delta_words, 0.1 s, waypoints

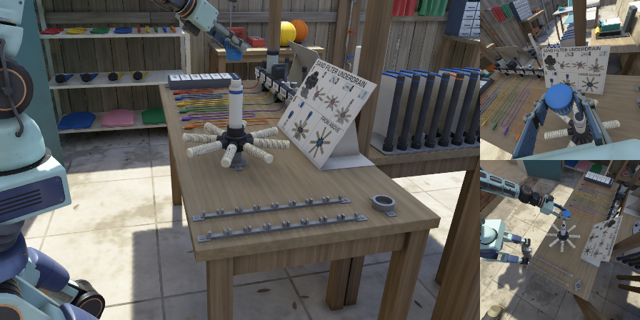R -15 172 1172, 64 58 50, 62 -1 -78, 53. Base. Camera 534, 1 42 91, 100 -2 0

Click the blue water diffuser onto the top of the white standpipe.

R right 4 down 9 near 19 tipleft 1 close 9 B500500500
